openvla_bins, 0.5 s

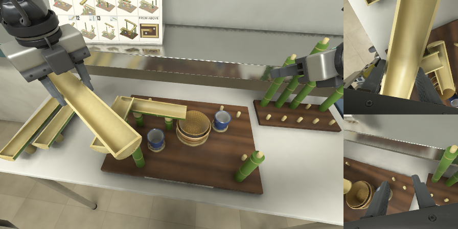R 276 -108 414, -27 -8 96, 92 -30 24, 40. L -210 -49 365, -1 62 78, 71 -55 45, 51. Base. Head 8 52. Camera 512, 0 -62 -78

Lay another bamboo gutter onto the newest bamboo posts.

195 99 157 129 152 160 93 219 150 108 128 92 83 94 128 128 128 128 128
